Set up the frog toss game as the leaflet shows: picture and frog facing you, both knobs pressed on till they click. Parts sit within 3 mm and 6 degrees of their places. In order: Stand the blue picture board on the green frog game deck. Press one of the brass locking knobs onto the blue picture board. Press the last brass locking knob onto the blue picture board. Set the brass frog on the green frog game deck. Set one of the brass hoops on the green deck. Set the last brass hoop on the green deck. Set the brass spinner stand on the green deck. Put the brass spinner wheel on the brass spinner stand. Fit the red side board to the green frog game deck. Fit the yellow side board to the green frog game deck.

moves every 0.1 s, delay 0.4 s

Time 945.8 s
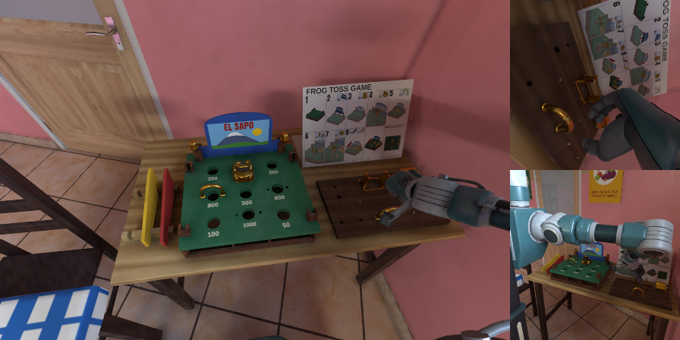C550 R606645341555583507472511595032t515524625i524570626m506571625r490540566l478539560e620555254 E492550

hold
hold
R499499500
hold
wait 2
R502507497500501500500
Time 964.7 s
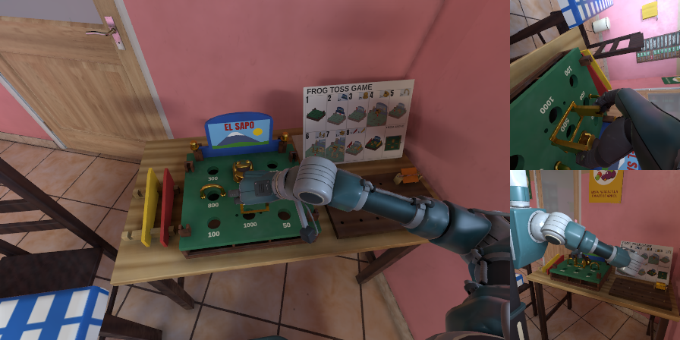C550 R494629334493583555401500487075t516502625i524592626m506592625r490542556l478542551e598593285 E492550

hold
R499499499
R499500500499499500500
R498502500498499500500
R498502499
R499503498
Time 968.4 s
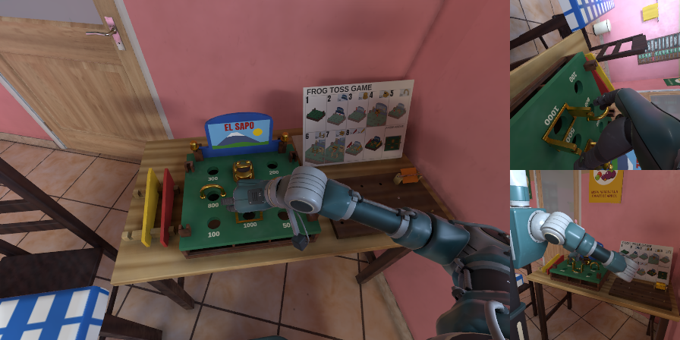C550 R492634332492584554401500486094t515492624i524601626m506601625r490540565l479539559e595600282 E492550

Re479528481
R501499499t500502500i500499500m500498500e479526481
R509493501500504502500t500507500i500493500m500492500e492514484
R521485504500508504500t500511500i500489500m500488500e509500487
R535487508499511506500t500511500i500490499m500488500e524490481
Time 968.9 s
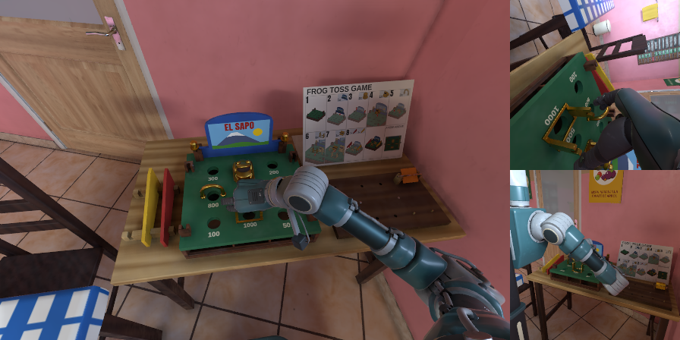C550 R492634332492584554401499486094t515492624i524601626m506601625r490540566l479539560e587615274 E492550

R546493511498513508500t500511500i500490500m500488500e531486472
R551497513498513509500t500511500i500489500m500488500e532484468
R552499513499513508500t500511500i500488500m500488500e528484468
R552500513499514508500t500510500i500489500m500488500
R551500513499514508500t500509500i500488500m500488500
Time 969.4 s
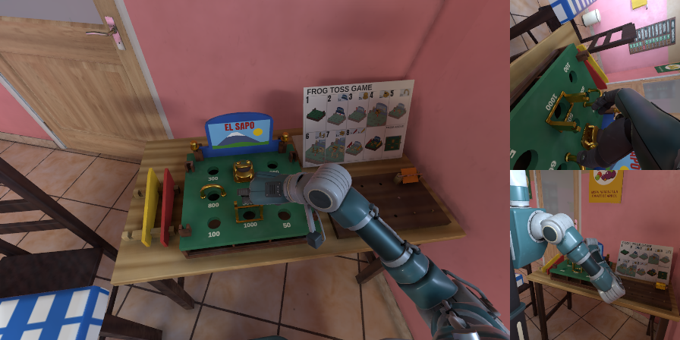C550 R504630335492584553400492499069t515505625i524589625m506588625r490540566l479539560e587620264 E492550

R551499514499513508500t500510500i500488500m500493500
R551499514499513508500t500510500i500494500m500495500e509493478
R552499514499514508500t500502499i500498499e504497480
R552499513498514508500t500506498i499495499m500494499r500500498l500500499e501499484
R552499513498513508500t500501500i500499500m500499500r500501500l501500500
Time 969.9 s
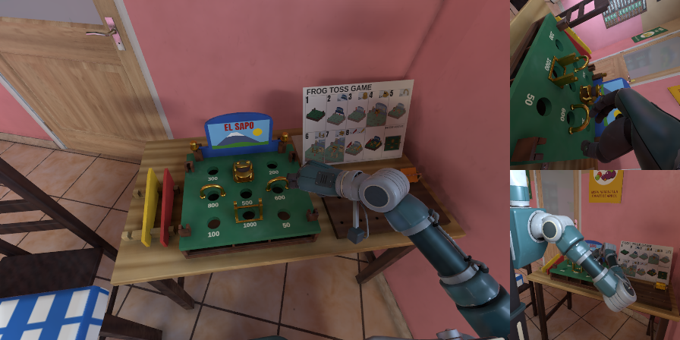C550 R533629343492585553406476524034t515520625i524570626m506568625r490540566l479539560e600611248 E492550

R551500513498513508500t500506499i500497500m500498499r500500499l500500499
R552500513499514508500t501511497i500495498m500496498r500500497l500500498
R552500513499514508500t500499500i500501500m500501500r500500501l500500501
R551502513498514508500t500496502
R551503514498514508500r500500502
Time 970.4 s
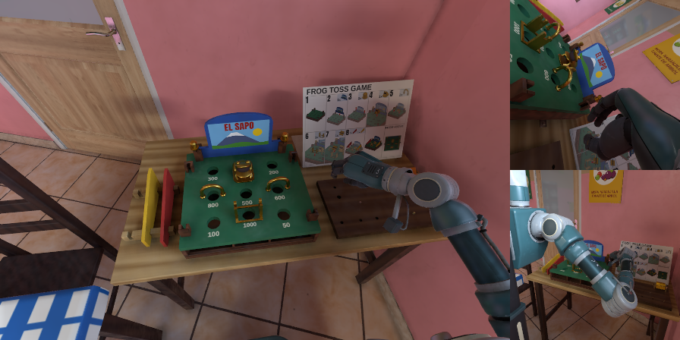C550 R562629351491585552420463547020t515529624i523563625m506563625r490540565l479539559e603609238 E492550

R552506514499514508500m500501501
R552508513499514508500
R550510513498513507500
R550512513498513507500
R550514512499514508500
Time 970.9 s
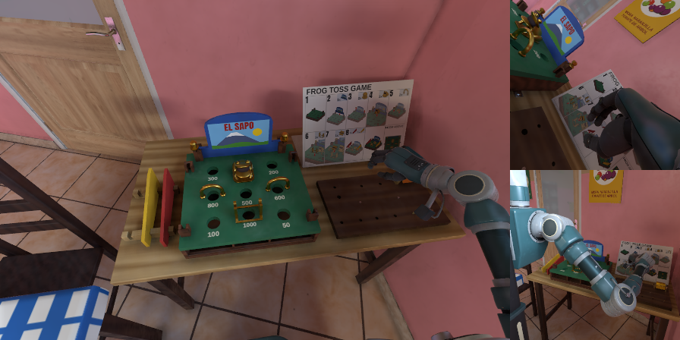C550 R590631358491585551442454567020t515529625i524564625m506564625r490540566l479539560e602610239 E492550

R550516512499514508500
R549516512499513507500
R546516512499513506500
R531517511499509504500
R515517509499505502500
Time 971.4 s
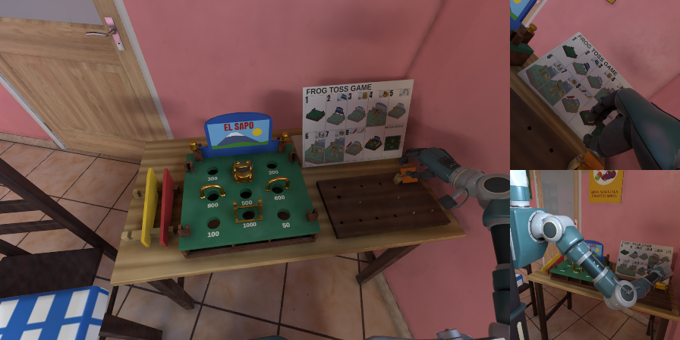C550 R618638366490586551468449580020t515529625i524564625m506564625r490540566l479539560e600611248 E492550

R504511505
hold
hold
hold
R499502497504500501500
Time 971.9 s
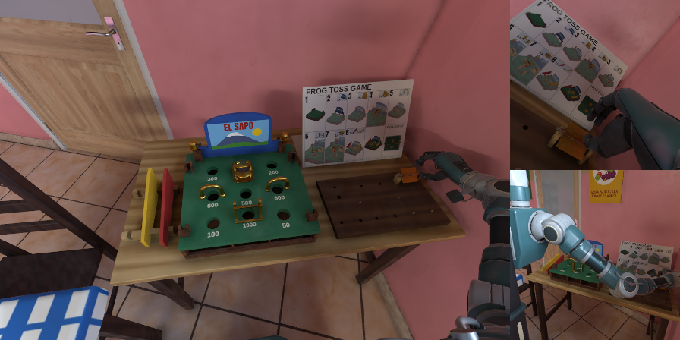C550 R635648372490586551486448585020t515529625i524564625m506564625r490540566l479539560e598609262 E492550

R499507496508501501500
R499512496510501502500
R500514497511501502500
R499516500508500501500
R498516503503500500500
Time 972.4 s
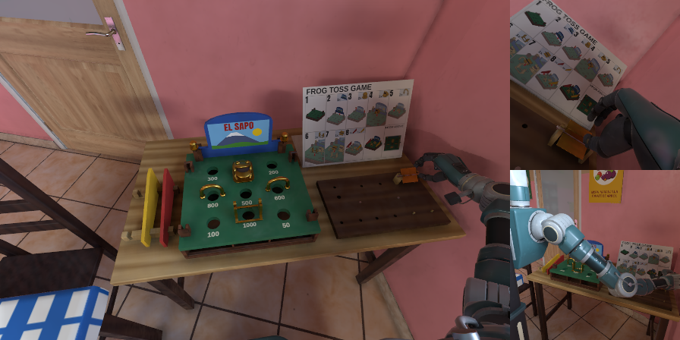C550 R636649372490584554487445583020t515529625i524564625m506564625r490540566l479539560e597610263 E492550

R498508502
hold
hold
Rt500504500i500498500m500497500
Rt500507500i500496500m500495500
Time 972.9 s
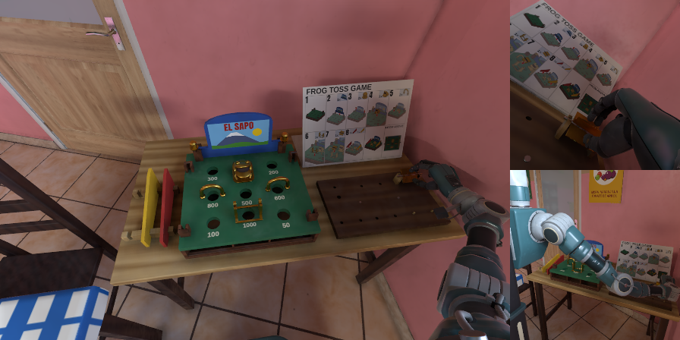C550 R635657373489576564489435575020t515529625i524564625m506564625r490540566l479539560e592612269 E492550

Ri500496500m500494500
Rt500506500i500496500m500494500
Rt500506500i500496500m500494500
Rt500506499i500495500m500494499
Rt500505499i500495500m500495499
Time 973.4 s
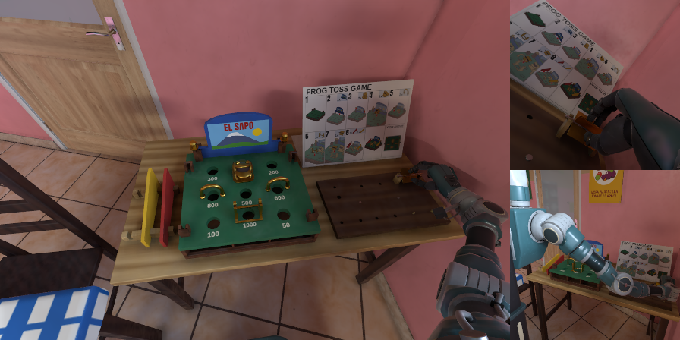C550 R635658373489576564489435575012t515534625i524561625m506561626r490540566l479539560e591612270 E492550

Rt500502500i500495500m500499500
Ri500495500
Rt500507498i499498499m500497498l500500499
Rt501513495i499497498m499494497r500500497l501500497
Rt501517493i498495497m499492496
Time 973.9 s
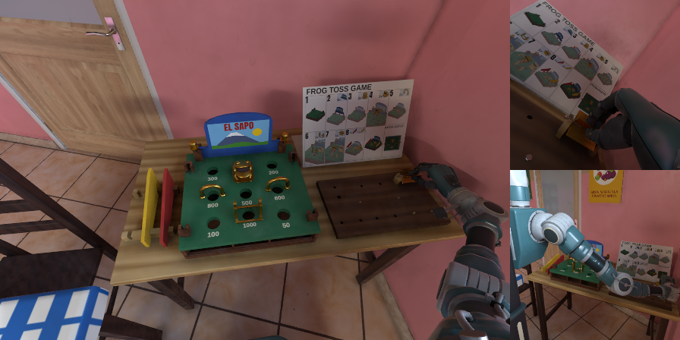C550 R635658373489576564489435575000t515540625i524555626m507554626r490540566l479539560e591612270 E492550

Rt501515494r500500497l501501497
Ri499493497r500500497l501500497
Rl500500498
Rr500500497l500500498
hold
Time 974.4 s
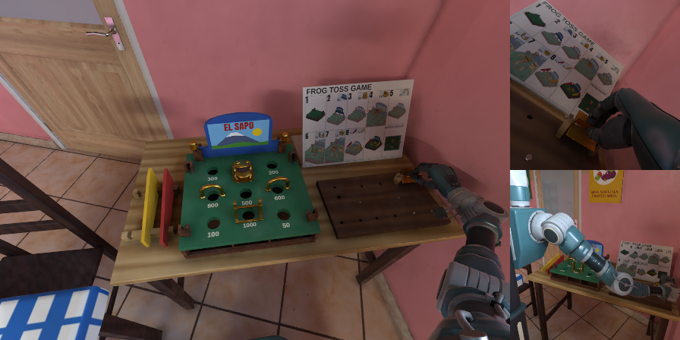C550 R635658373489576564489435575000t515542624i523554625m506554625r490540563l479539557e591612270 E492550

Rr500501497l500501498
hold
hold
R498498498r500501498l500501498
hold
hold
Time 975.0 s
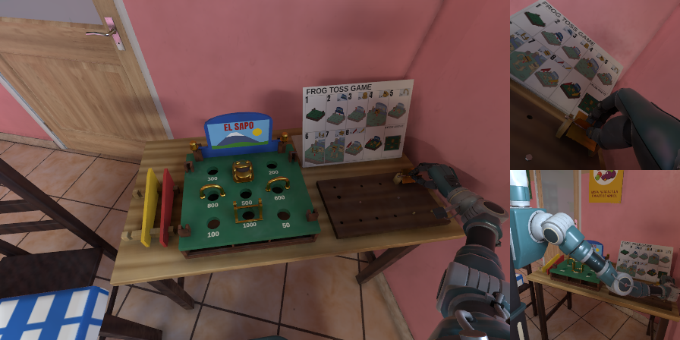C550 R635658373489576564489435575000t515542624i524554625m506553625r490540558l479540553e591612270 E492550

R498487499r499502499
R498476498
R497470497
R493471497
R482476494
R470481491
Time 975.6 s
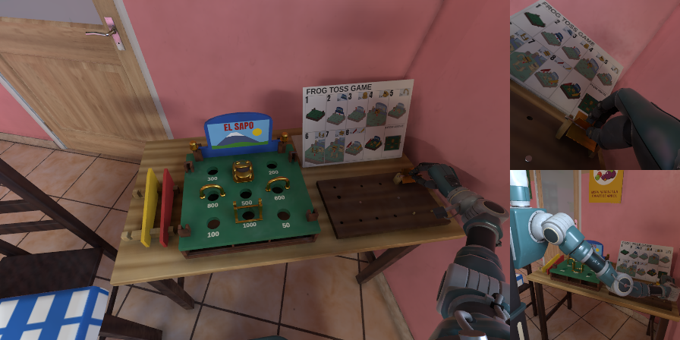C550 R635656372489576564489435575000t515541624i524554625m506553625r490542556l478541551e591613268 E492550

R457486487e494515463
R449489484e493514461
R446491483e493511462
R446490484
R446491484501500500500
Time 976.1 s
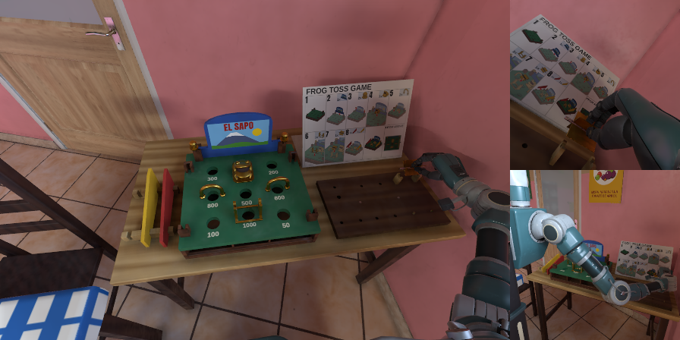C550 R628643370489576564489435575000t515541624i524554625m506553625r489543556l478542551e592617256 E492550

R447491484
R447491484
R446491484500499500500e480512483
R446492484e468519487
R447491484e461521489
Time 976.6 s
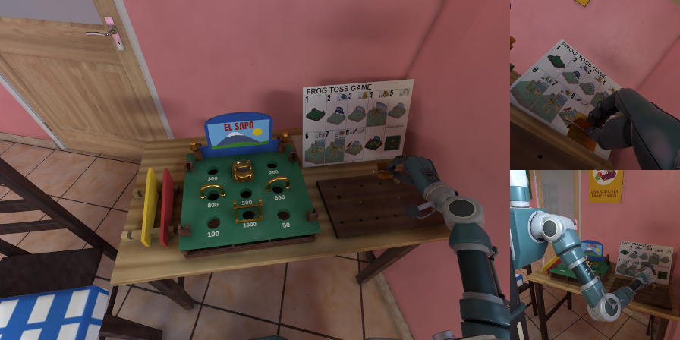C550 R601638362490576564489435575000t515541624i524554625m506553625r489543556l478542551e589622235 E492550

R447491484500500500500
R448491484
R448491484500500499500e461512490
R447492484e472506488
R447493483e480502487
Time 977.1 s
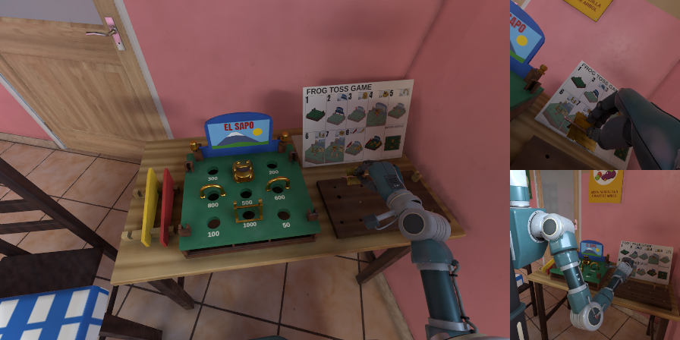C550 R572634354490576564489435575000t515541624i524554625m506553625r489543556l478542551e575630226 E492550

R448492483t502515494i498493497e482502488
R448492484e481502490
R447492484e480501491
R447492484e480500492
R447492484e480500494
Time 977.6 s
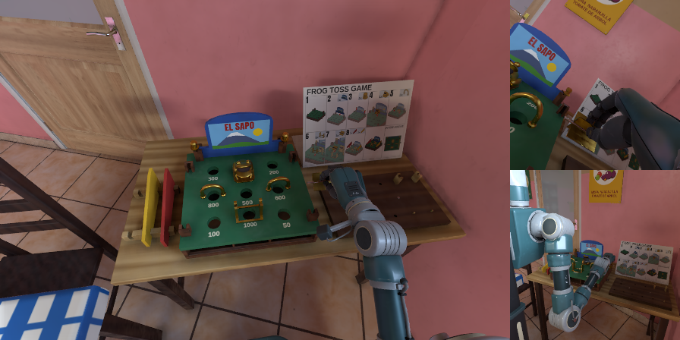C550 R544629346491576564488435575000t515541624i524554625m506553625r489543556l478542551e556636220 E492550

R448492484e480501496
R449492484e481501498
R451494485501500499500e486500500
R457498487e493500502
R473509492500500500500e504500502
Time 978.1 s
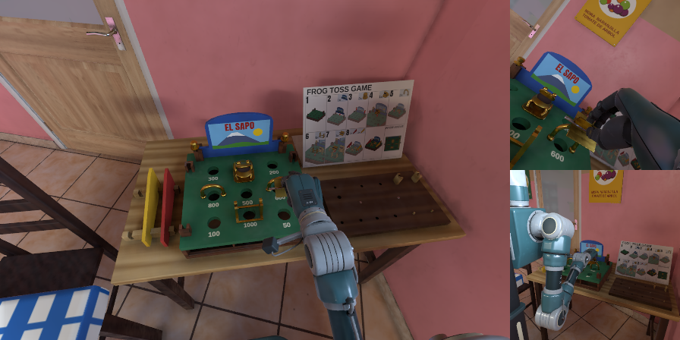C550 R516625337491576564488435575000t515542624i524554625m506553625r489543556l478542551e543637216 E492550

R489516497e512500501
R497513499e511500500
hold
hold
hold
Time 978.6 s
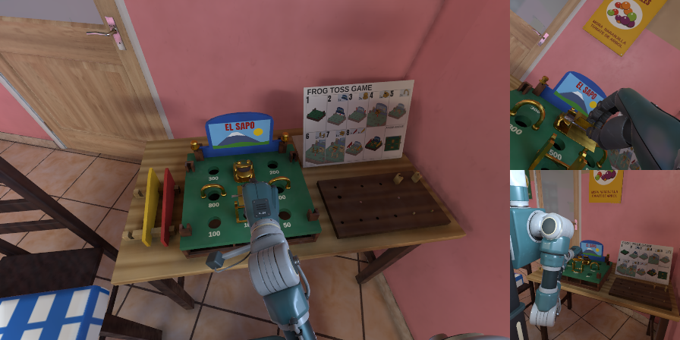C550 R493624331492576565488434575000t515542624i524554625m506553625r489543556l478542551e538637215 E492550

hold
hold
R501500500
R501501501
hold
hold
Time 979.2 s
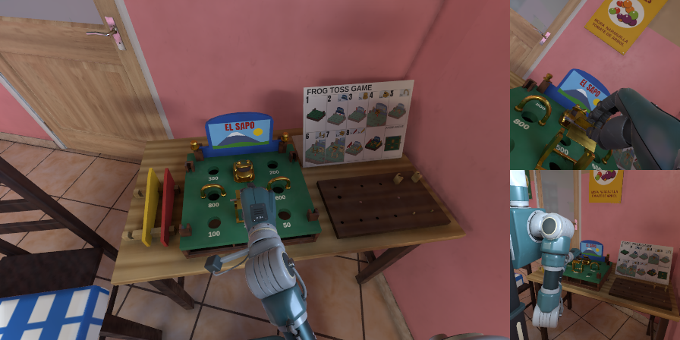C550 R492627330491576565488435575000t515542624i524554625m506553625r489543556l478542551e540637215 E492550

R499499499
hold
R499500498
R500502498500501499500e504500500
R500502498e508500502
R500503499e509501504
R499504499e508501503
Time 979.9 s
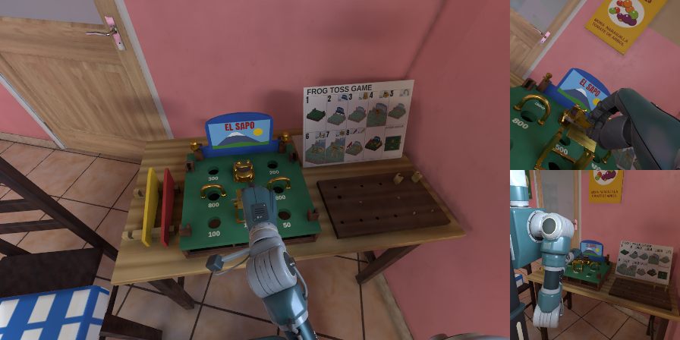C550 R493627331491576565488435575000t515542624i524554625m506553625r489543556l478542551e540637215 E492550

R499505499e506500501
R499505500e505499500
R499506500e505500501
R499505499e505500501
R499505499e505500500
